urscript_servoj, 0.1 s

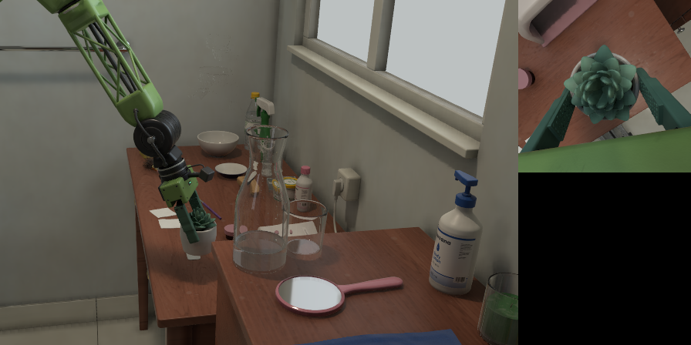R joints -1 47 101 -1 10 1, 974 10 114, 39 0 -92, 1 -100 0, 81. Torso joints 638. Base. Camera 1253 -1221 745, -11 93 -36, 99 14 6
servoj([-0.0110, 0.8125, 1.7592, -0.0122, 0.1700, 0.0149])
rq_move(56)
set_torso([0.638])
set_base([0.000, 0.000, 0.0000])

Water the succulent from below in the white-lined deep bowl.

servoj([-0.0110, 0.7657, 1.7473, -0.0094, 0.2269, 0.0117])
rq_move(78)
set_base([0.000, 0.000, 0.0003])
